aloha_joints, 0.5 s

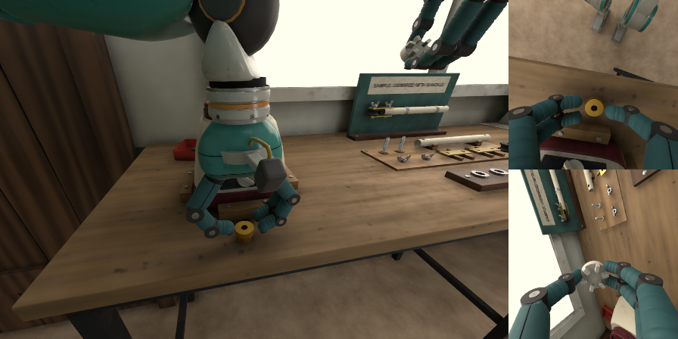R joints 93 81 -55 130 57 -78 -104, 555 -215 237, 71 4 -71, -71 3 -71, 27, tips 0 -23 145, 12 22 146, -12 22 146. L joints 99 43 -82 116 78 -80 28, 389 34 18, 1 -2 -100, -39 92 -2, 28, tips 0 24 130, 12 -22 131, -12 -22 131. Torso joints 407. Base. Head 4 27. Camera 190 7 206, 89 7 -45, 8 -100 0
[1.728, 0.759, -1.440, 2.024, 1.357, -1.391, 0.489, 0.22, 0.000, 0.024, 0.130, 0.012, -0.022, 0.131, -0.012, -0.022, 0.131, 1.622, 1.420, -0.965, 2.267, 0.997, -1.354, -1.814, 0.22, 0.000, -0.023, 0.145, 0.012, 0.022, 0.146, -0.012, 0.022, 0.146, 0.407, 0.000, 0.000, 0.000, 0.075, 0.463]

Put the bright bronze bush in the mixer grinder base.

[1.722, 0.756, -1.443, 2.021, 1.349, -1.387, 0.487, 0.14, 0.000, 0.018, 0.130, 0.012, -0.017, 0.131, -0.012, -0.017, 0.131, 1.622, 1.420, -0.965, 2.267, 0.997, -1.354, -1.814, 0.10, 0.000, 0.000, 0.135, 0.012, 0.003, 0.139, -0.012, 0.003, 0.139, 0.407, 0.000, 0.000, 0.000, 0.078, 0.460]
